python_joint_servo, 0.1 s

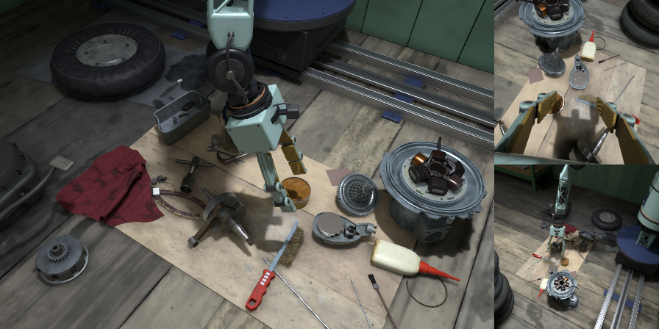R joints -22 97 74 -106 -26 23, 692 418 155, -13 41 -90, 96 28 -1, 104. Torso joints 9. Camera 1244 644 880, -56 -36 -74, -54 84 1
arm.servo_j([-0.378, 1.686, 1.294, -1.842, -0.458, 0.405])
arm.gripper.move(0.104)
torso.move(0.009)

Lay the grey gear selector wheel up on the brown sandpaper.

arm.servo_j([-0.362, 1.783, 1.181, -1.718, -0.639, 0.319])
